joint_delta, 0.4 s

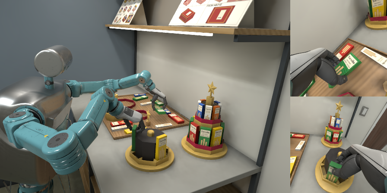R joints 112 47 -75 127 65 -83 102, 530 -108 136, 10 42 -90, 97 -23 0, 15, tips 14 30 124, 21 59 126, 4 61 125. L joints 94 41 -58 84 54 -88 48, 678 283 75, -4 -7 -100, -97 -24 6, 40, tips 15 -19 124, 21 -74 125, 4 -74 125. Torso joints 160. Base. Camera 527 -943 568, 5 95 -32, 100 -4 3

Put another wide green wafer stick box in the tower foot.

R533485531480539483473521t501490500i500514499m500511500 L510525583543667462427485t500489498i500507499m500504499 B500500500
